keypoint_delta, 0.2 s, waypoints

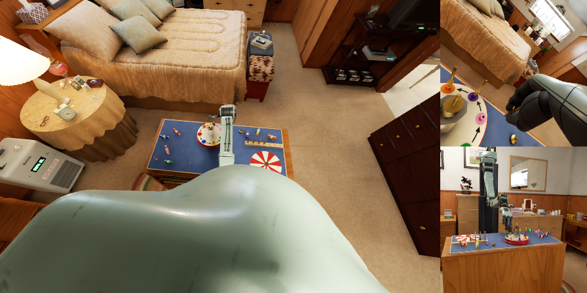R 53 787 637, 9 99 4, 10 -5 99, 0, tips 20 45 148, 31 65 150, 8 64 149, -13 51 68. Base. Head 21 62. Camera 1696, 0 88 48, 100 0 0

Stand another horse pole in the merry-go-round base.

R469508493499500504498500495t500508498i499495498m500495497r500500500 B500500500 E499500
